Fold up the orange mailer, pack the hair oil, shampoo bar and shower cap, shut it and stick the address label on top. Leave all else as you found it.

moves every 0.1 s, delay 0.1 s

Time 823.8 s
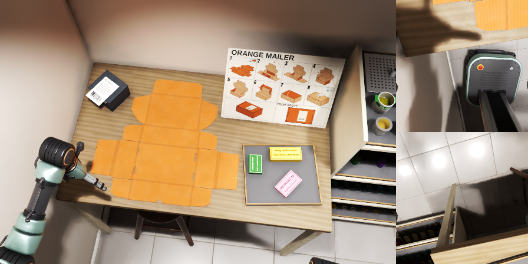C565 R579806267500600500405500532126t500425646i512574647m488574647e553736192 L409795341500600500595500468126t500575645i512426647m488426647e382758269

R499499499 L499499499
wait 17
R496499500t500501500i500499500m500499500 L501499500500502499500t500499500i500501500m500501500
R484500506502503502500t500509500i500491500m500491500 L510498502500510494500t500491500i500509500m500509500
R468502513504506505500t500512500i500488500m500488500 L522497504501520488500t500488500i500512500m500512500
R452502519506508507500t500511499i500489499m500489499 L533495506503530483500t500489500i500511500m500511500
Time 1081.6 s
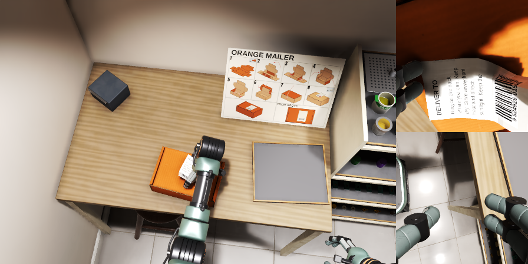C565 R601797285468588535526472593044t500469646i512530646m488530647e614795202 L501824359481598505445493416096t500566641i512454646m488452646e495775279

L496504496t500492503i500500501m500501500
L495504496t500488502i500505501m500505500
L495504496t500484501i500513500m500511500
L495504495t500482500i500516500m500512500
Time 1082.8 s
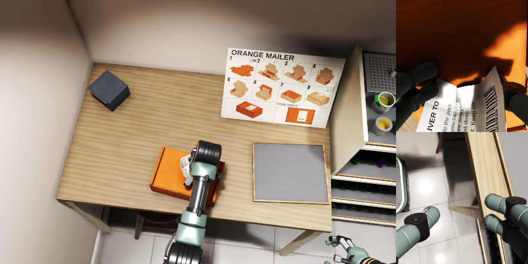C565 R601797285468588535525472593044t500469646i512530646m488530647e614795202 L498825356481598505446494416050t500536645i512469646m488469646e492778276

L497500496
L498496496
L499492497i500501500
L500486499t500501500
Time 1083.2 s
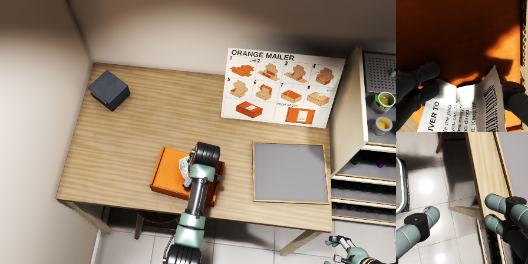C565 R601797285468588535525472593044t500469646i512530646m488530647e614795202 L497824355481598505446494416049t500536646i512471646m488470646e492779275

L500483500
L500488499
hold
hold
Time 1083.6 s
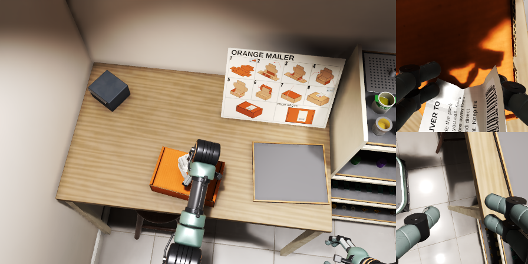C565 R601797285468588535525472593044t500469646i512530646m488530647e614795202 L497819355481598505445494416049t500537646i512471646m488470646e492779276

hold
L502489496500497495500t500495499i500503500m500504500
L504479493501494489500t500488498i500509499m500509499
L506480491500490482500t500481496i500514497m500514497
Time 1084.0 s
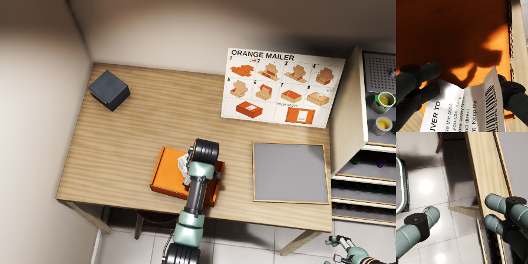C565 R601797285468588535526472593044t500469646i512530646m488530647e614795202 L498816354486599505448497415045t500534645i512473646m488472646e491779276

L507486488496488478500t500487497i500510497m500510497
L508489487493488476500t500492499i500508499m500509499
L509492487491489475500t500499501m500504501
L510494487486488474500t500502502i500501502m500501502
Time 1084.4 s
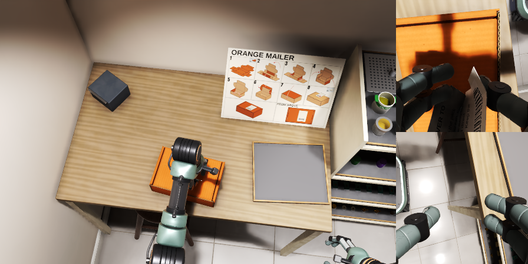C565 R600797285468588535525472593044t500469646i512530646m488530647e614795202 L503810349517599500463506407017t500519642i512485644m488484644e481779276

L510495486482488475500i500500501m500500501
L510495487480489476500t500512503i500485502m500486502
L509496488479489478500t500514502i500485501m500486501
L505497493486493487500t500514501
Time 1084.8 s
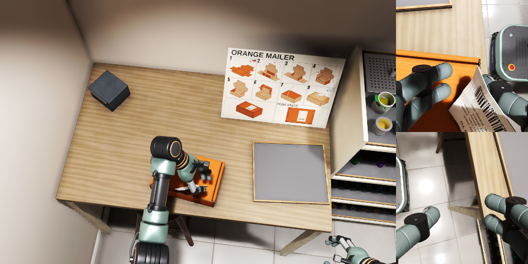C565 R600797285468588535525472593044t500469646i512530646m488530647e614795202 L508808344552584481479491403031t500526645i512479646m488478646e470777277

L502498497
hold
hold
L500499499t500499500
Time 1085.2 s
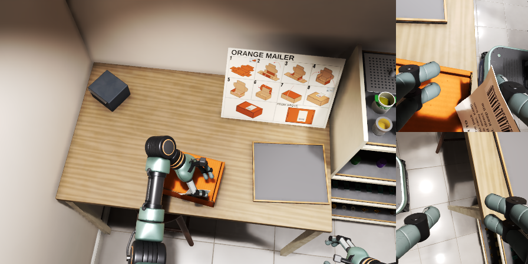C565 R601797285468588535525472593044t500469646i512530646m488530647e614795202 L509808342559577477482484403049t500537646i512471646m488471646e468775278

Lt500498500
Lt500497500
Lt500496500
hold
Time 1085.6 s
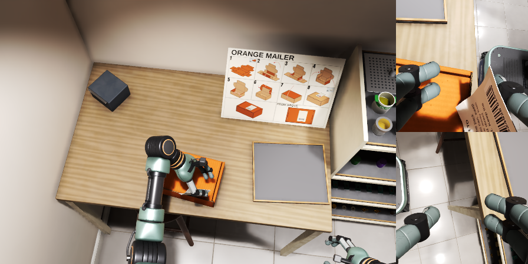C565 R600797285468588535525472593044t500469646i512530646m488530647e614795202 L509808343559578477482484403047t500535646i512470646m488470646e468775278

Lt500497500
Lt500497500
hold
hold
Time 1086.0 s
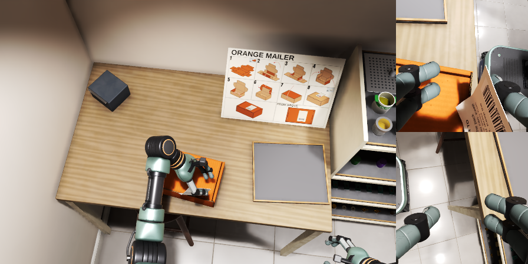C565 R600797285468588535525472593044t500469646i512530646m488530647e614795202 L509808343559578477482484403043t500531646i512470646m488470646e468775278

hold
hold
L501489498502502497500
L503479498505505494500
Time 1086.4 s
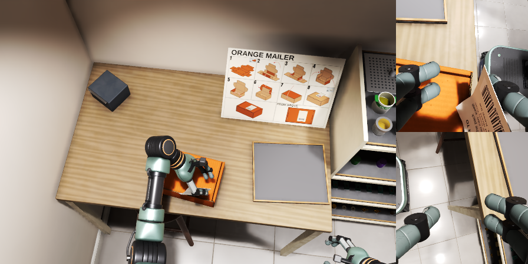C565 R600797285468588535525472593044t500469646i512530646m488530647e614795202 L509807342559577477482484403043t500530646i512470646m488470646e468775278

L504479497510508491500t500500499
L506485497513511487500
L507489497514513484500
L508491497515514483500t500501500
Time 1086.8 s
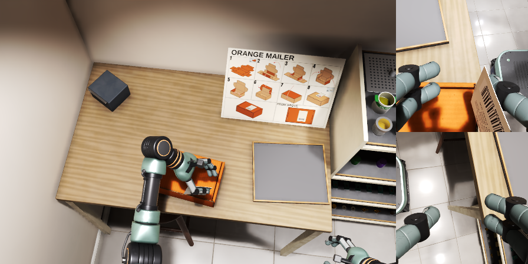C565 R600797285468588535525472593044t500469646i512530646m488530647e614795202 L511800342568571480468503405043t500530645i512470646m488470646e464775277

L507492497514513485500
L506493497512510487500
L504496498507506492500
L501498498503502497500
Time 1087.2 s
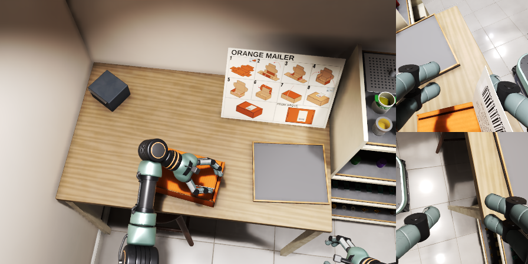C565 R600797285468588535525472593044t500469646i512530646m488530647e614795202 L514797341578560480456529415043t500531645i512470646m488470646e462776275

hold
L500499499500500500500
Lt500501501
hold
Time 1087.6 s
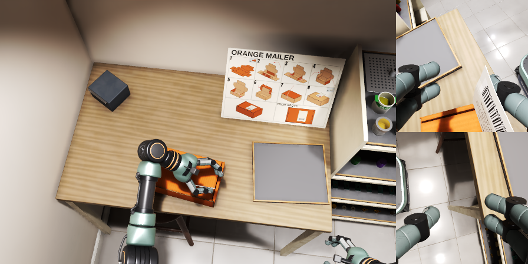C565 R600797285468588535525472593044t500469646i512530646m488530647e614795202 L515796341578559480455530416043t500531645i512470646m488470646e462776275

hold
hold
hold
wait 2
B502502499
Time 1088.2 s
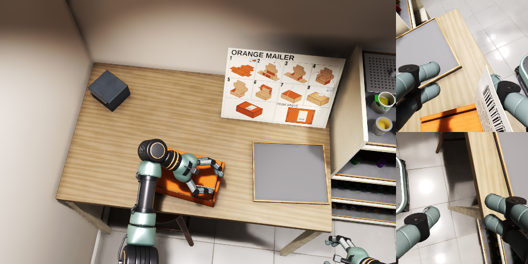C565 R600797285468588535525472593044t500469646i512530646m488530647e614795202 L515796341578559480455530416044t500532646i512470646m488470646e462776275

Lt500499499 B503503499
B504504499
B504505499
B505506498
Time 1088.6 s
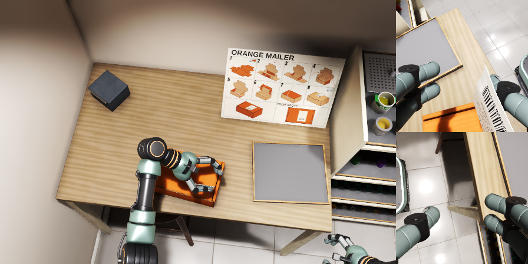C565 R600797287468588535526472593044t500469646i512530646m488530647e613795203 L514796343578559479455530416043t500531645i512470646m488470646e462776276

B506507498
B507507498
B507507498
B507507498
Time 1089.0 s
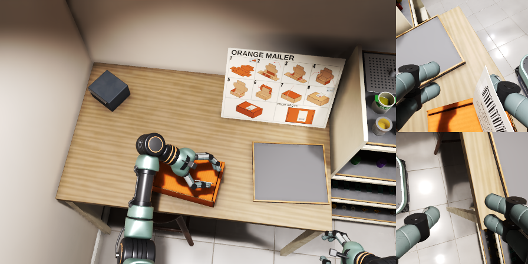C565 R598797289468588536526472592044t500469646i512530646m488530647e611795206 L513796346578559479455530416043t500531645i512470646m488470646e460776280

Lt500500501 B507508497
B507508497
B506507498
B506506499
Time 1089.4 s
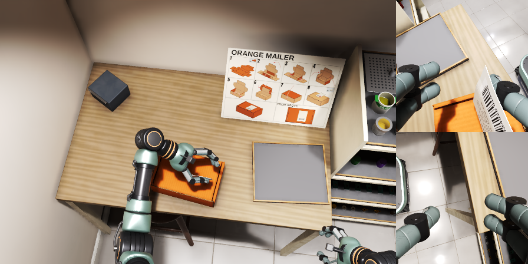C565 R596797293469588536527472592044t500469646i512530646m488530647e609795209 L511796350578559478454530417043t500531646i512470646m488470646e458776284

B505505498
B504505498
B503504499
B503502500
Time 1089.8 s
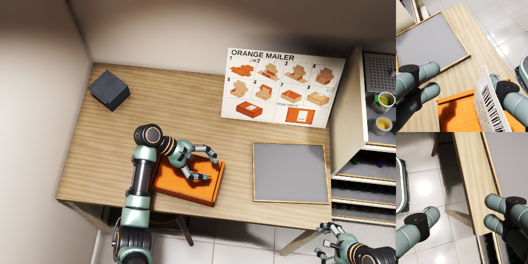C565 R595797295469588536527472592044t500469646i512530646m488530647e607795211 L510796353578559478453530417043t500531646i512470646m488470646e456776287

Lt500501499
B501501500
hold
B502502499
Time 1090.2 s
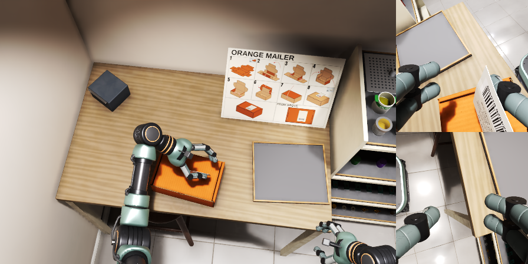C565 R595797296469588536527472592044t500469646i512530646m488530647e606795212 L510796353578559478453530417044t500532645i512470646m488470646e456776288

B503504498
B504505498
Lt500499500 B505506498
B506506498
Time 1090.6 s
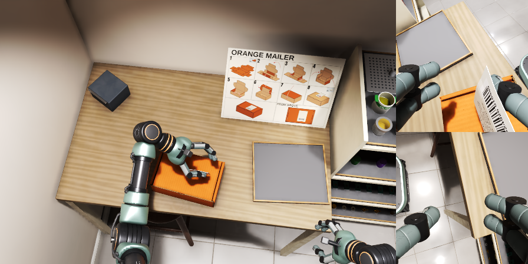C565 R594797297469588536528472592044t500469646i512530646m488530647e605795213 L509796355578559478453530417044t500532645i512470646m488470646e455776290

B507507498
B507507498
Lt500500501 B507508498
B507508498
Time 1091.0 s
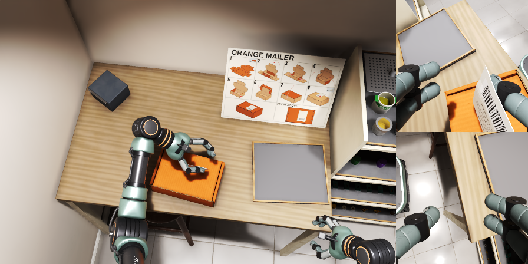C565 R592797300469588536528472592044t500469646i512530646m488530647e603795216 L508796359577559477453530417043t500531645i512470646m488470646e454776294

B507508498
B506507498
B506506498
B505505498
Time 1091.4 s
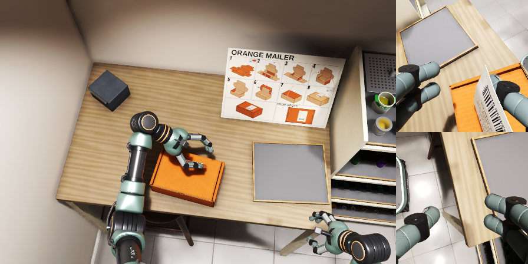C565 R590797303469588536529472592044t500469646i512530646m488530647e601795220 L506796363577559477452530418044t500531646i512470646m488470646e452776298

B505505498
B504504499
B502503499
Lt500499499 B501501500
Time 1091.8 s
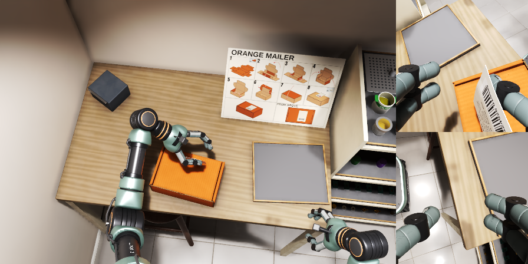C565 R589797305469588537529472591044t500469646i512530646m488530647e599795222 L506796365577559476452530418044t500531646i512470646m488470646e451776301

B501501500
B502502499
B503504498
Lt500501500 B503503499
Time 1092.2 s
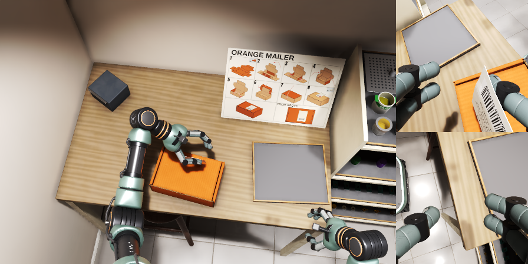C565 R589797306469588537530472591044t500469646i512530646m488530647e599795222 L506796365577559476451530418043t500530645i512470646m488470646e450776301

hold
hold
hold
hold
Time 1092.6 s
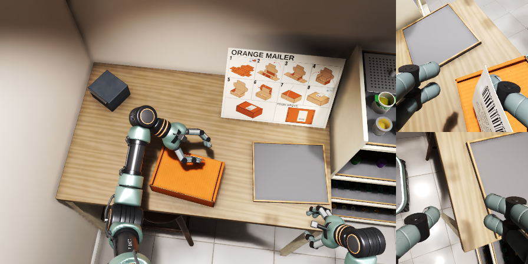C565 R588797307470588537530472591044t500469646i512530646m488530647e598795223 L505797367577559476451530418043t500531645i512470646m488470646e450776303

hold
hold
hold
Lt500501501
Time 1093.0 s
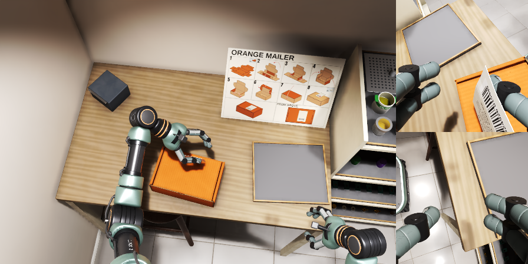C565 R589797307470588537530472591044t500469646i512530646m488530647e598795223 L505796366577559476451530418043t500531645i512470646m488470646e450776303

hold
hold
hold
hold
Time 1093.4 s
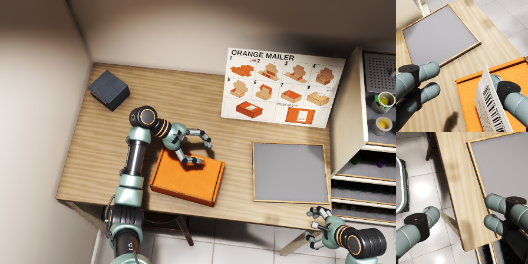C565 R589797306470588537530472591044t500469646i512530646m488530647e598795223 L505796366577559476451530418044t500532646i512470646m488470646e450776303

L502504502500501501500
L505509505501502502500
L507511507501502502500t500499499
L506512506501502502500
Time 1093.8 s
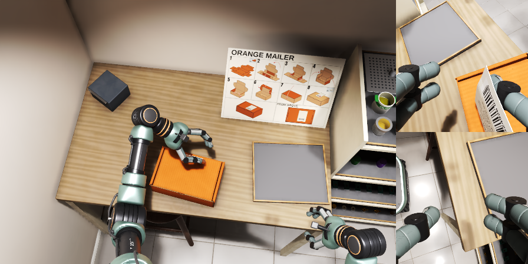C565 R589797306470588537530472591044t500469646i512530646m488530647e598795223 L507799368576560475449530419044t500532646i512470646m488470646e452776304

L502512499
L498511492
L495510486500500501500
L495509483499500501500
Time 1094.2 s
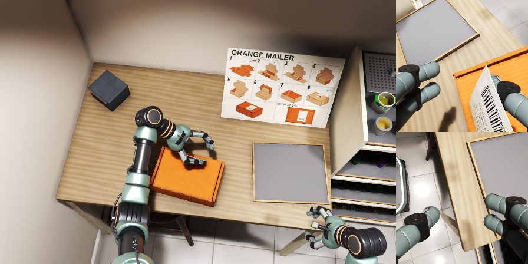C565 R589797307470588537530472591044t500469646i512530646m488530647e598795223 L507805367575561474448529420043t500531645i512470646m488470646e454776304

L496510484497499501500
L496512486495498502500
L496513488493497502500
L496514489492497502500t500500501
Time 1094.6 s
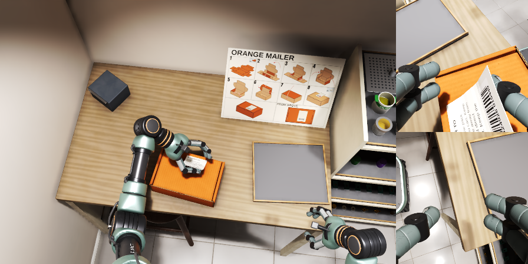C565 R589797306470588537530472591044t500469646i512530646m488530647e598795223 L505810361574562472449524417043t500531645i512470646m488470646e452779299

L496516490490495503500
L497517492488493503500
L497517495486491503500
L497515497485490503500
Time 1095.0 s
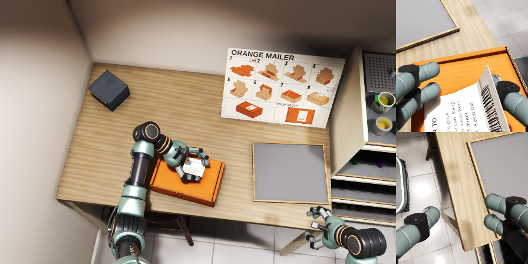C565 R589797306470588537530472591044t500469646i512530646m488530647e598795223 L504817358574560469456508411043t500531646i512470646m488470646e451781297

L498509498490493502500
L500503499
L500500499
hold
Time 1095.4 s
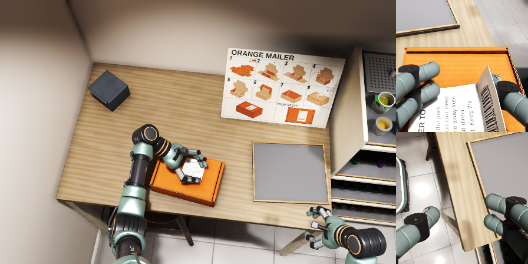C565 R589797307470588537530472591044t500469646i512530646m488530647e598795223 L503821357575557468463496407043t500531646i512470646m488470646e452781297

Lt500500499
L500501499498499500500
L500504499495498501500
L499505499494498501500
